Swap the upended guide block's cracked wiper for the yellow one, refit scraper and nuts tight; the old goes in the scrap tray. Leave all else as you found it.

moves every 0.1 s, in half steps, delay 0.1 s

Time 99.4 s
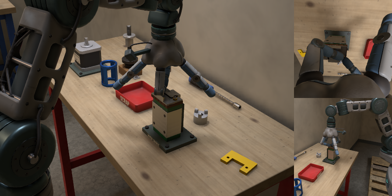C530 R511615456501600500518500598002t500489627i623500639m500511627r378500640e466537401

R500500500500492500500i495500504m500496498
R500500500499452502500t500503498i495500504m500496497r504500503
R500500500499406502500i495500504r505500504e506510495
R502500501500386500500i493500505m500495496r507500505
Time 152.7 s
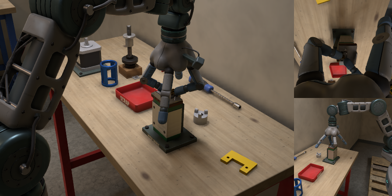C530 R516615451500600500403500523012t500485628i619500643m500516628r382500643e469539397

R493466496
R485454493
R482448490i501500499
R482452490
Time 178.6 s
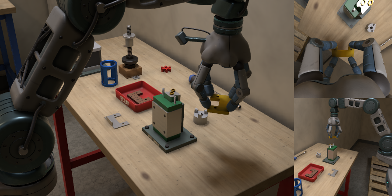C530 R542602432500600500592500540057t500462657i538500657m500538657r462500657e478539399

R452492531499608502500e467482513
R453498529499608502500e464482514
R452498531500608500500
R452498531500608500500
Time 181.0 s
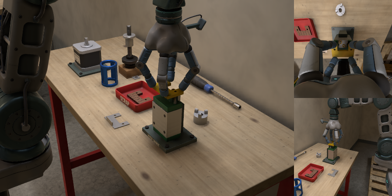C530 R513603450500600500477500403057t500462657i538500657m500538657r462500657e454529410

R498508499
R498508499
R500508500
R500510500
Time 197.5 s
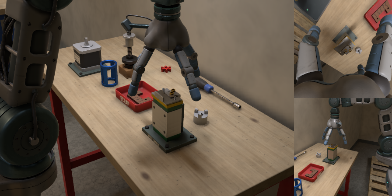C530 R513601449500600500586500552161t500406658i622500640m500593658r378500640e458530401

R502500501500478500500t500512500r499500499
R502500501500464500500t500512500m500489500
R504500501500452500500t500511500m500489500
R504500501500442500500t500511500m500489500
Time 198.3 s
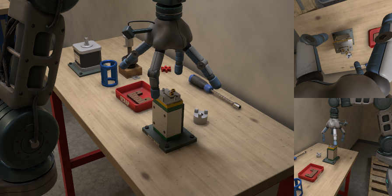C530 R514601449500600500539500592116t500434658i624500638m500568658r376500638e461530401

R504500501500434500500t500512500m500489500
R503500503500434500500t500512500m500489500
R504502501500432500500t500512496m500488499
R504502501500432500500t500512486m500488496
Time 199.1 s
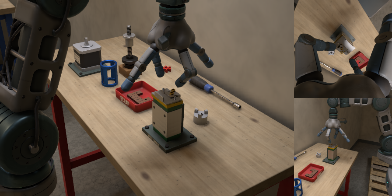C530 R515602450499600500442500582059t500463637i624500638m500541647r376500638e464532400

R504500501500434500500t500510497m500489488
R504500501500438500500t500513499m500491495
R504502501500446500500t500511499m500489498
R502500501500460500500t500505500m500488499
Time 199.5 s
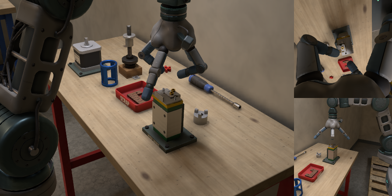C530 R516602451500600500411500545032t500477628i624500638m500528628r376500638e465533400

R502502501500472500500t500500499m500499499
R502518501500486500500t500502499i497500503m500498498r501500501
R500534500t500501500i500500501m500499500r499500500
R500542500t500502500i498500502m500496499r500500501
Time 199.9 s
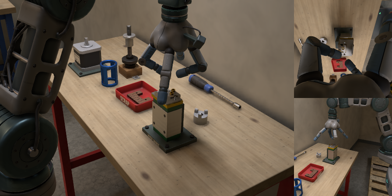C530 R516604451500600500403500523020t500482627i624500638m500521627r376500638e466534400

R500540500t500501499i495500504m500495498r504500504
R500532500501500498500i493500506r507500506
R500524500t500500501i502500498m500500501r499500499
R500516500t500501500i502500498m500499500r500500499
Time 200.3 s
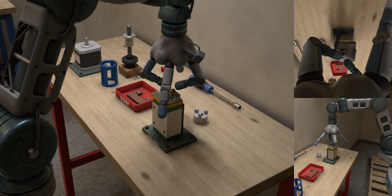C530 R517612451500600500403500524013t500485626i619500642m500516625r379500641e466534400

R500510500t500499501i505500495m500501502r496500496
R500506500t500501499i499500500m500498499r501500501
Rt500500501i502500498m500500501r498500499
R500502500t500502499i498500502m500498499r502500502
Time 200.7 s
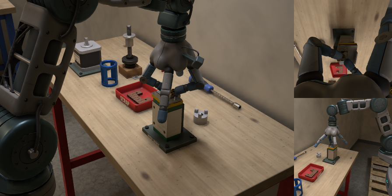C530 R516615451500600500403500523013t500485627i621500640m500516626r378500640e467535400

Rt500504501i503500498m500496502r498500498
Rm500496501
Rt500504501m500496501
Rt500505500m500495500
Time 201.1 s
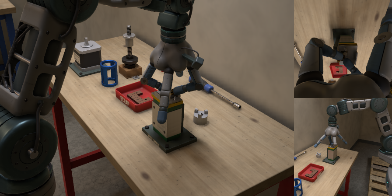C530 R516615451500600500403500524005t500488627i624500638m500513627r377500639e467535400

Rt500505500m500495500
Rt500500499m500500499
Rt500501498i498500501m500498497r502500502
Rt500501497i495500504m500497496r505500505
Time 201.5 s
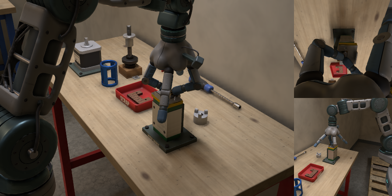C530 R516614451500600500403500524002t500491629i624500638m500511629r376500638e467535400

Rt500502498i493500506m500496497r507500506
Ri493500505r507500506
Ri493500505m500496497r507500505
Ri493500505r507500505
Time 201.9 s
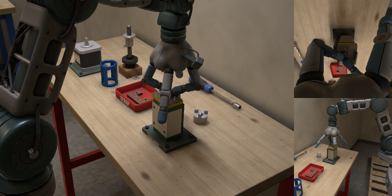C530 R516615451500600500403500524002t500490627i618500643m500511627r382500643e467535400

Ri493500505r507500505
Ri493500505r507500505
R500496500i493500505r507500505
R501492496i493500504r507500504
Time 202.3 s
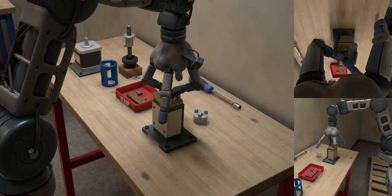C530 R516615451500600500403500524002t500490627i610500649m500511627r390500649e467535400

R505488485500504500500i493500504r506500503
R508488473500508500500i492500504r504500502
R508496473500508500500i493500504r505500502
R506506481r505500503
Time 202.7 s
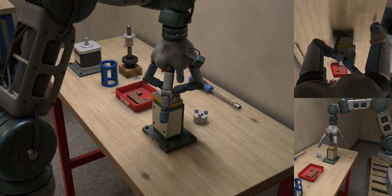C530 R518612447500600500404500527002t500490627i601500654m500511627r397500653e466534398

R503510490499502502500
R501510496
hold
hold
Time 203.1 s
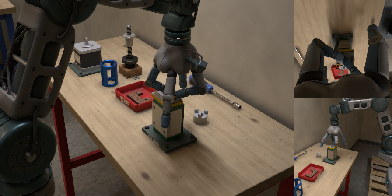C530 R518614445500600500404500529002t500490627i597500656m500511627r401500656e467534397

Rm500496496r499500499
hold
R500500500500508500500t500503498i501500499m500495496
R500500500500548500500t500504496m500492493
R498500499500592500500t500505496r501500500e498500499
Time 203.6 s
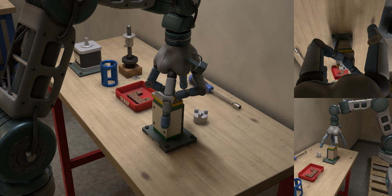C530 R518614445500600500405500531002t500490627i597500656m500511627r401500655e467534397

R498502499498614499500
R500502500498618499500
R500502500500618500500i499500500
R500502500500618500500
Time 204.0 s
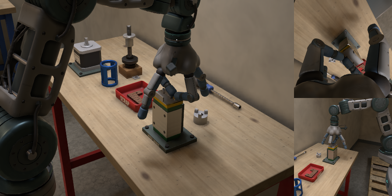C530 R518614445500600499454500589002t500490627i598500655m500511627r402500655e466534398

R499502502500618500500
R499502502500618500500
R499502502500616500500
R499502502500606500500t500504497m500494494
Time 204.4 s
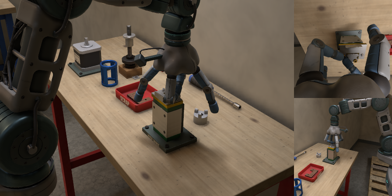C530 R518615445500600500539500592002t500490627i597500655m500511627r402500655e465532400

Rt500501499m500498498
R499502502500498500500t500499500m500501500
R501502503500442500500t500496500m500504500
R502500501500400500500
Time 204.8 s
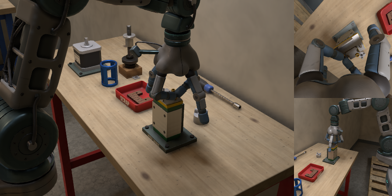C530 R518615445500600500570500571003t500490627i597500655m500511627r402500655e464532401

R501500498500384500500m500503500
R501500498500382500500t500498500i509500496r491500496
R500500500500382500500t500499500i517500491r483500490
R500500500500382500500i520500488r482500489e508506488
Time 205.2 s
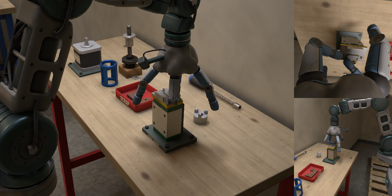C530 R518615445500600500492500600010t500486627i601500654m500515627r398500654e465533399

R500500500500382500500i517500489r486500490
R500500500500384500500t500505500i513500489m500495500r487500490
R499500502500394500500
R500500500500412500500t500505500
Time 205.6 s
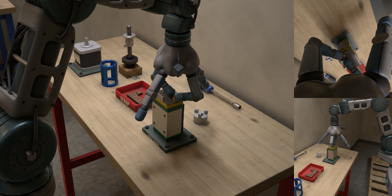C530 R518615445500600500419500558006t500488628i621500641m500513627r380500641e467534397

R500500500500450500500t500499500m500495500
R500500500500494500500t500501498m500498498
R500502500501548498500t500502498i498500502m500497497r503500502
R501502498501590498500t500504498i496500503r504500504
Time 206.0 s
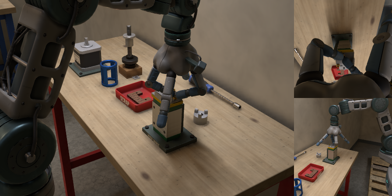C530 R518615445500600500407500536002t500489627i624500638m500510628r376500638e466534397

R501500498500612500500i495500504m500497497r505500505
R500500500499616502500i495500505m500496496r507500505
R500502500500618500500i493500505m500495496r506500505
R500502500500618500500t500503497i493500505m500494495r505500504
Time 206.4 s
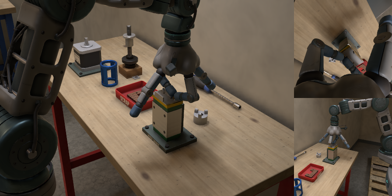C530 R518615445500600500464500593002t500490627i619500643m500511627r383500644e465533399

R500502500500616500500t500504497i493500505r507500505e499498502
R499502502500616500500i493500505m500493494r505500504
R500502500500616500500i493500505r504500503
R499502502500606500500t500503497i495500503m500494495r503500502
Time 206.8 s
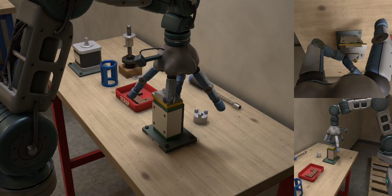C530 R518615445500600500549500587002t500490627i610500649m500511627r389500649e465532400

R499502502502558501500t500501499i501500499m500498498r500500499
R499502502502500501500t500499500i505500497m500501500r498500498
R500500500500440500500t500497500m500504500r497500498
R500500500498400499500t500496500i503500498
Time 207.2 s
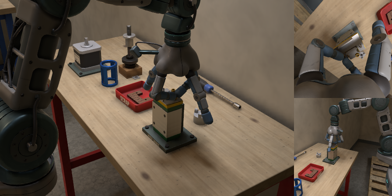C530 R518615445500600500574500567002t500490627i609500650m500511627r390500649e464532400

R502500501500384500500i503500498r497500498
R500500500500382500500i507500495r493500495
R500500500500382500500i509500493r491500493
R500500500500382500500i508500494r492500493
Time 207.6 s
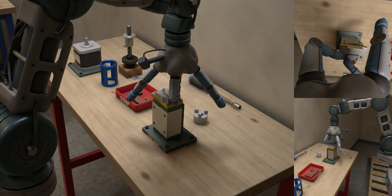C530 R518615445500600500503500600010t500486627i614500646m500514627r386500646e465533399

R500500500500382500500i506500495r494500495
R500500500500384500500t500505500i504500496m500495500r496500496
R500500500500394500500i503500497
R500500500500410500500t500505500m500495500
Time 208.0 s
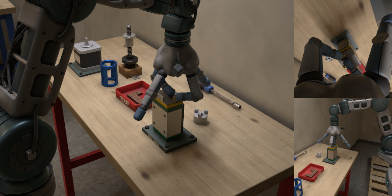C530 R518615445500600500425500566009t500487627i622500640m500514627r377500640e467534398

R500500500500446500500t500500501m500499500
Rt500501498i499500500m500498497r501500500
Ri497500503r503500502
Rt500503498i495500504m500497497r505500504
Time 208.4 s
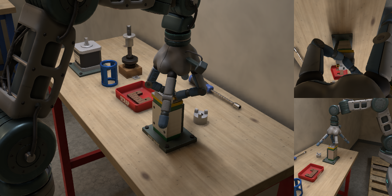C530 R518615445500600500404500528002t500490627i623500639m500511627r377500639e467534397

R500500500501510498500i494500505r505500504
R500500500501550498500i494500505m500496498
R500500500500592500500t500503498i493500505m500495497r505500504
R500500500499614502500t500503497i493500505m500495496r505500504
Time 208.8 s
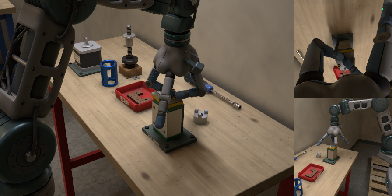C530 R518615445501600500410500543002t500490627i618500643m500511627r381500642e466534397

R500502500500618500500i493500505m500494496r505500504e499500504
R500502500500618500500t500504496i493500505m500494495r506500504
R500500500500616500500i493500505r507500505
R500500500500616500500i494500504m500493494r507500505
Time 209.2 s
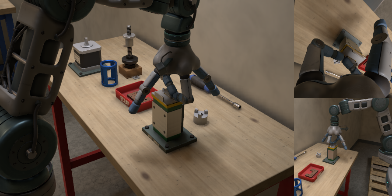C530 R518615445500600500474500597002t500490627i610500649m500511627r387500647e466533398

R500500500500618500500t500505496r507500504
R499500502500618500500m500492494r507500504
R499502502500606500500t500504496m500494495r504500503
R500502500500556500500t500501499i501500500m500498499r499500500
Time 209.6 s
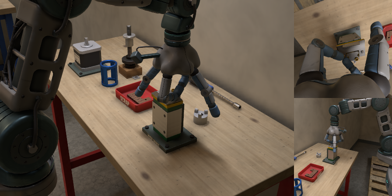C530 R518615445500600500566500575002t500490628i605500653m500511627r396500652e464532401

R500502500500498500500t500499500m500501500r496500498
R500502500500442500500t500497500m500504500
R500500500500400500500t500496500r497500498
R500500500500384500500t500497500i501500499
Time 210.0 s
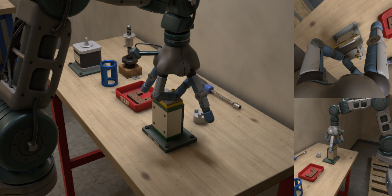C530 R518615445500600500564500577004t500489627i606500652m500511627r394500652e464532400

R500500500500382500500t500498500i504500497r493500495
R500500500500382500500i512500491r489500492
R500500500500382500500r487500490
R500500500500382500500r490500492
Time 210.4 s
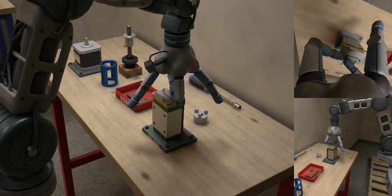C530 R518615445500600500470500596010t500486627i612500648m500514627r386500646e466533398

R500500500498384499500t500505500i510500492m500495500r492500494
R500500500498394499500
R500500500500410500500t500505500m500495500
R500500500500450500500t500501500m500499500
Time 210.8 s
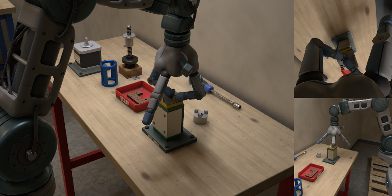C530 R518615445500600500414500550004t500489628i622500640m500512628r377500639e466534398

R500502500500494500500t500501498i500500499m500498497r501500501
R500502500500548500500i497500502m500497497r503500503e503502497
R500500500500590500500t500502498i495500504r504500504
R500500500500612500500i495500504r504500504
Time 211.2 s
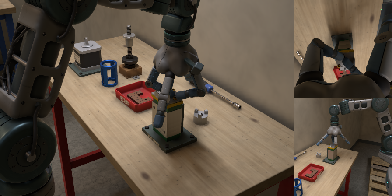C530 R518615445500600500410500544002t500489627i623500639m500511627r377500639e467534397

R500500500500618500500m500496497r504500504
R500500500500618500500t500503498i495500504m500495497r504500503
R500500500500616500500i495500504m500495496r504500503
R500500500500616500500i495500504m500494496r504500503
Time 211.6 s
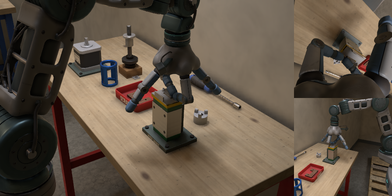C530 R518615445500600500485500599002t500490627i617500644m500511627r382500644e466533399

R500502500500618500500t500504497i494500504m500494495r507500505
R500502500500618500500i493500505m500493494r507500505
R500502500500606500500i495500503m500495496r504500503
R500500500500556500500t500501499i501500499m500498499r498500499
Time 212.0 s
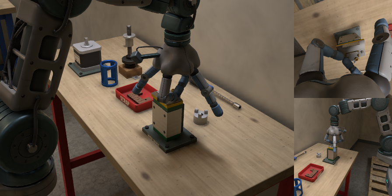C530 R518615445500600500566500575002t500490627i610500649m500510627r389500649e464532401

R500500500500498500500t500499500i505500497m500501500r495500496
R500502500500442500500t500496500i505500497m500504500
R500502500500402500500r498500498
R500500500500384500500
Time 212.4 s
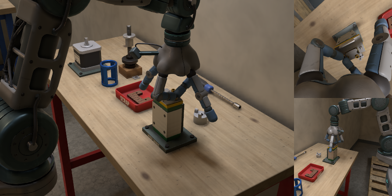C530 R518615445500600500555500583006t500488627i614500647m500512627r385500646e465532400

R500498500500382500500i503500497r497500497
R500498500500382500500i507500495r494500495
R500500500500382500500i508500494r493500494
R500500500500382500500i507500494r494500495e508510488
